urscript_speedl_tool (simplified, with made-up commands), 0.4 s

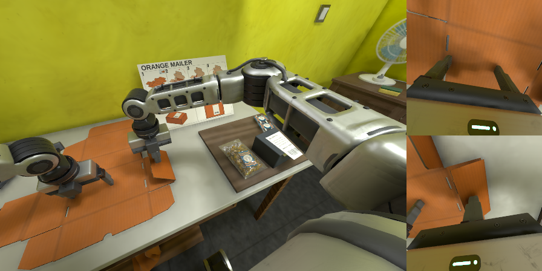R -157 382 309, 0 100 1, 91 0 41, 0. L -355 424 225, -9 98 20, 91 0 41, 98. Base. Head -26 42. Camera 440, 0 67 74, 100 0 0

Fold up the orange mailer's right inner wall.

right: speedl(in_tool([-0.005, -0.004, -0.075, 0.00, 0.00, 0.00]), a=5)
right: rq_move(255)
left: speedl(in_tool([0.000, 0.000, 0.000, 0.00, 0.00, 0.00]), a=5)
left: rq_move(28)
set_base([0.000, 0.000, 0.000])
set_head([0.00, 0.00])
